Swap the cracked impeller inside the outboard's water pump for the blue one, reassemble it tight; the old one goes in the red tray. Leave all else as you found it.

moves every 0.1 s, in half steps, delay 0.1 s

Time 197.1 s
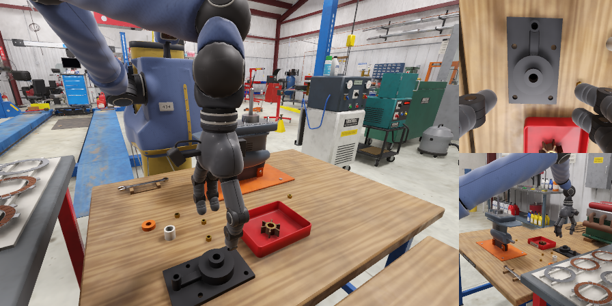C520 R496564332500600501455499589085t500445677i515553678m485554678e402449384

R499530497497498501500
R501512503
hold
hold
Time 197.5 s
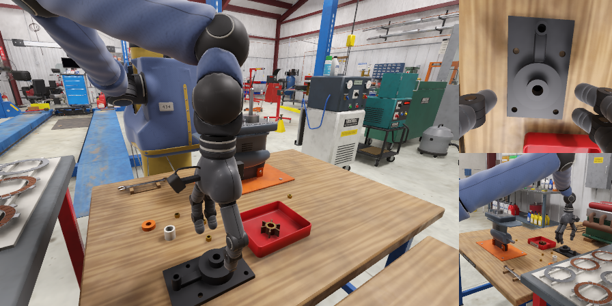C520 R496573331499600500453500588085t500445677i515553678m485554678e402454382

hold
R499520502
R499542502501500498500
R499556502e497560473
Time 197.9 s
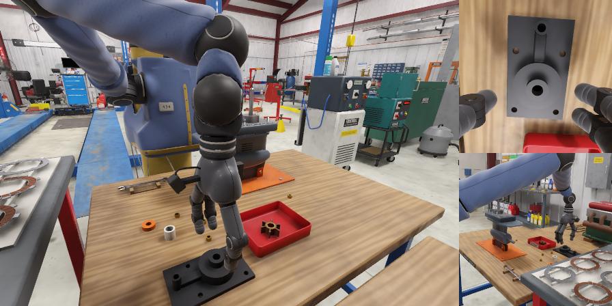C520 R496574331500600499453500588085t500445677i515553678m485554678e402454381

R499554502e497562473
R500544504e499548481
R500526504
R501510503
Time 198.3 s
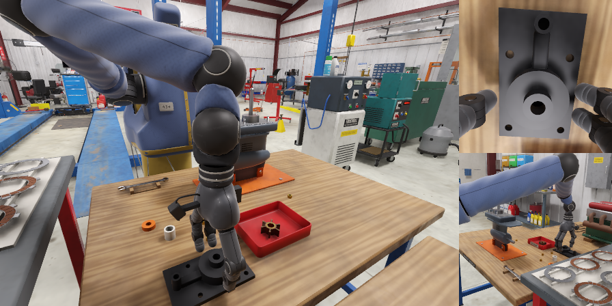C520 R496586331500600500453500588085t500445677i515553678m485554678e401465377

hold
R501498503
hold
Rt500503500i500496500m500496500
Rt500504500i500495500m500495500
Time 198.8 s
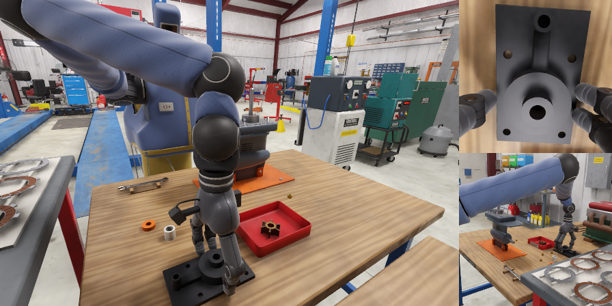C520 R496587331500600500453500588085t500445677i515553678m485553678e401465377

Rt500504500i500495500m500495500
Rt500505500i500495500m500495500
Rt500505500i500495500m500495500
Rt500505500i500495500m500495500
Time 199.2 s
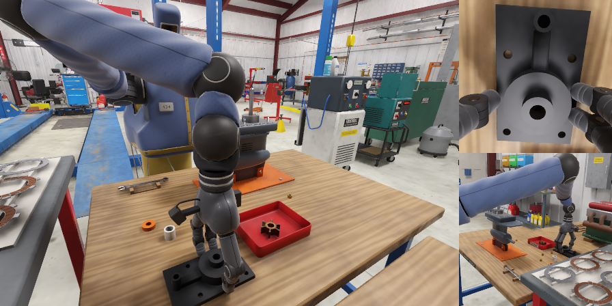C520 R496587331500600500453500588075t500450677i515547678m485548678e401465377

Rt500505500i500495500m500495500
Rt500505500i500495500m500495500
Rt500503500i500498500m500498500
Rt500511498i500492499m500492499
Rt500518496i500487497m500486497
Rt500521495i500484497m500484497
R501494503t500521495i500483497m500483497
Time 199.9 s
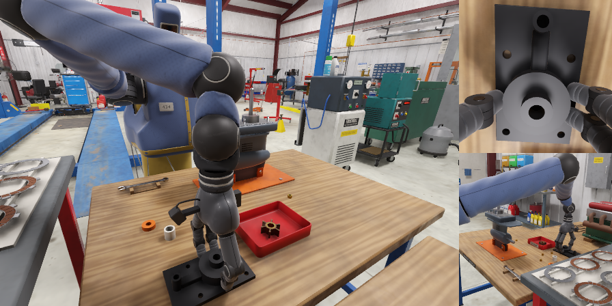C520 R496587331500600500453500588064t500456676i515543678m485543678e401465377

R501480503
R501460503t500521496
R501432503
R502408505
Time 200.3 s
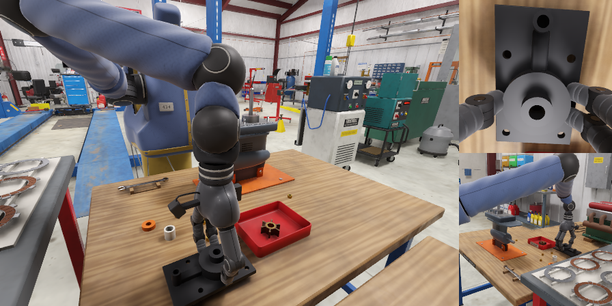C520 R496580331501600500453500588064t500456676i515543678m485543678e400462378

R505392516499500502500
R507390529e508442527
R511392541e507442529
R514396552e505446528
